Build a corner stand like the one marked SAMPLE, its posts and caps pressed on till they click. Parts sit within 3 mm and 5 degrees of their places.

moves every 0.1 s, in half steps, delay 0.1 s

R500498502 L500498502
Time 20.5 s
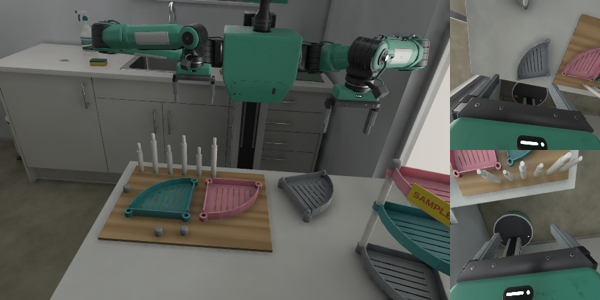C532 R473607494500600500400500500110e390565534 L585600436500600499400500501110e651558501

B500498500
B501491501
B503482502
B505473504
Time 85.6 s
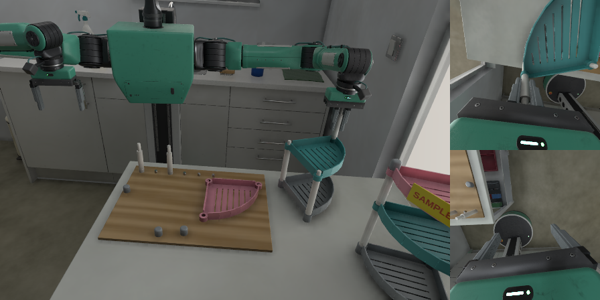C532 R372607466500600501400500490110e285564497 L590611462501600500400501505017e587577553

hold
L498492502
hold
hold
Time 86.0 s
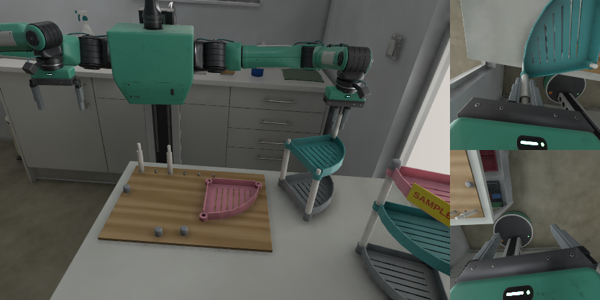C532 R372607466500600501400500490110e285565497 L590611463501600500400501505017e587576554

hold
L498500504
L498504504
L498504504
L498504504498500502521
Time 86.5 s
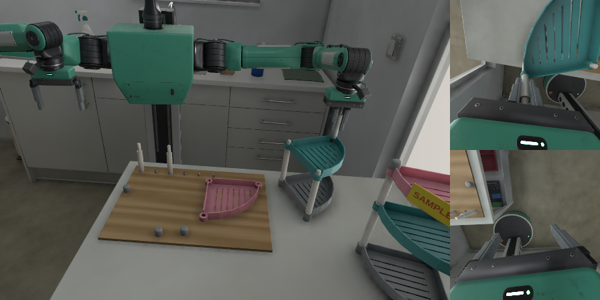C532 R372607466500600501400500490110e285565497 L590611463501600500400501505017e587577554

L498502502
hold
hold
hold
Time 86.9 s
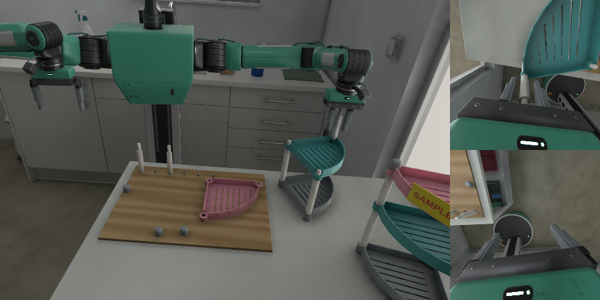C532 R372607466500600501400500490110e285565497 L590612463500600499400500505038e587577555

hold
L498474502
L498448502
L498420502
L496408502
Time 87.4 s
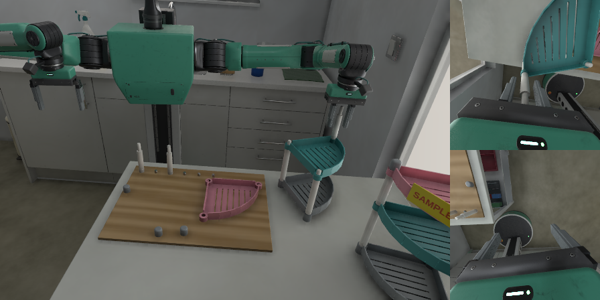C532 R372607466500600501400500490110e285565497 L591605463499600499400499505038e587575553

L492412501
L484432501
L456460501
L424482501
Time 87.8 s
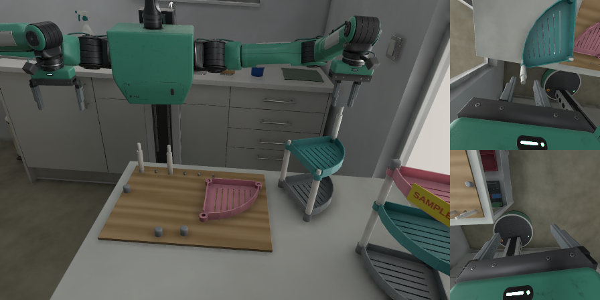C532 R372607466500600501400500490110e285565497 L588588463499600499400499505038e586571549

L404498500
L396506501e497492490
L392514499e495486482
L390516499
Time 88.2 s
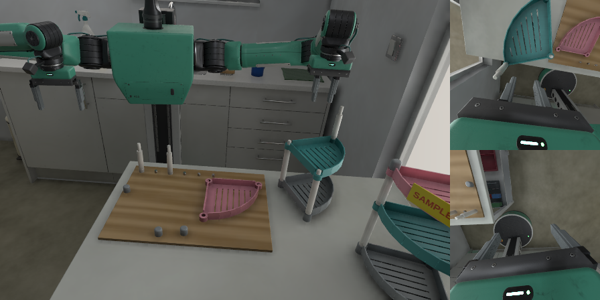C532 R372607466500600501400500490110e285564497 L567589462500600499400500505038e585570547

L392520501
L392522501
L392522499
L392524499e485488457
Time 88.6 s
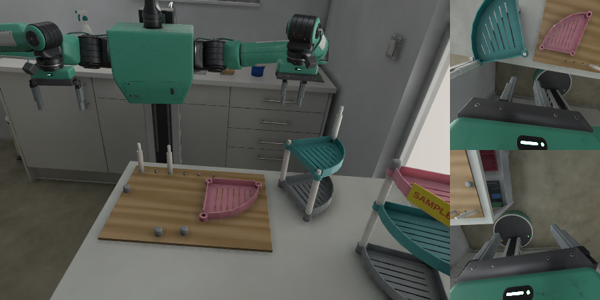C532 R372607466500600501400500490110e285564497 L547593462500600499400500505038e584569542

L394526501e481482453
L394526501
L394526501
L394528499
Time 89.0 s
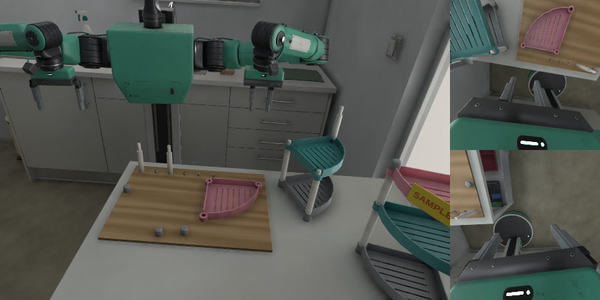C532 R372607466500600501400500490110e285564497 L524599461500600499400500505038e580566532

L396528499e466486436
L396530501e460482435
L396530501498500500500
L398532501
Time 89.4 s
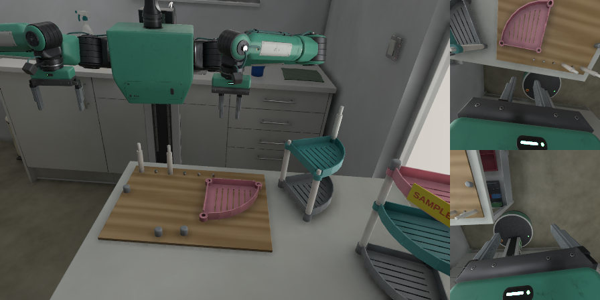C532 R372607466500600501400500490110e285564497 L498606460500600499400500505038e570562514

L398534501
L400536501e439498428
L400538501e431496428
L402540500e431502432
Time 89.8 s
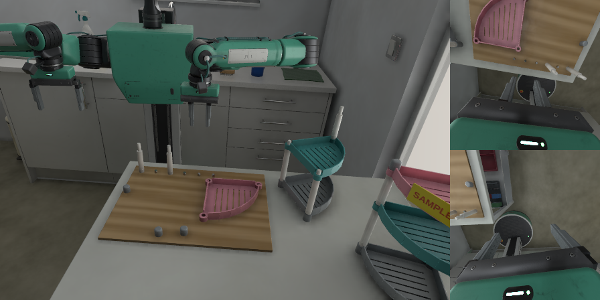C532 R372607466500600501400500490110e285564497 L475614460500600498400501505038e557561498

L410546500e430510436
L422548501
L452546503
L482538503
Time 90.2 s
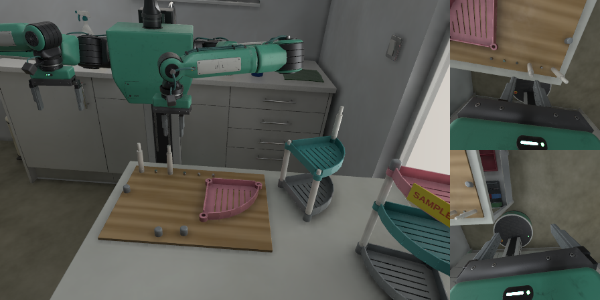C532 R371607466500600501400500490110e285564497 L456625459500600498400501505038e545564487

L498522502
hold
hold
L500498502
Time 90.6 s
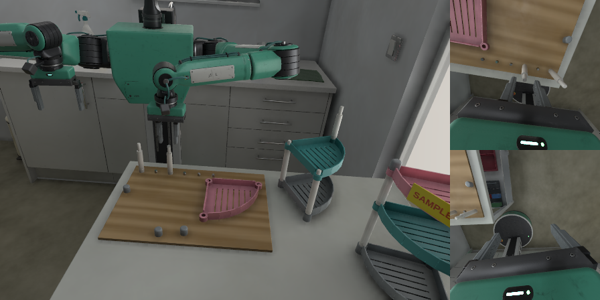C532 R372607466500600501400500490110e285564497 L455629459500600498400500505038e544565486

hold
hold
L504498502
hold
